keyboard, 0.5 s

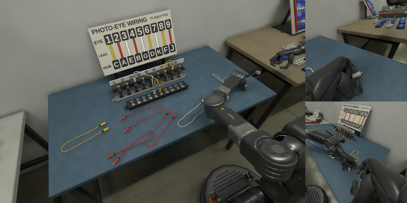R 709 623 794, -29 88 -37, -78 0 63, 9, tips 17 30 107, 18 64 107, 7 44 74, -10 40 66, -21 39 60. L 583 788 815, 46 88 -9, -20 0 -98, 12, tips 18 -28 106, 17 -66 108, 7 -43 74, -10 -40 66, -21 -39 60. Base. Camera 785, -4 74 67, 100 6 0

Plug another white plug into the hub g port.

L> x9 thumb 0 -5 0 index 1 10 0
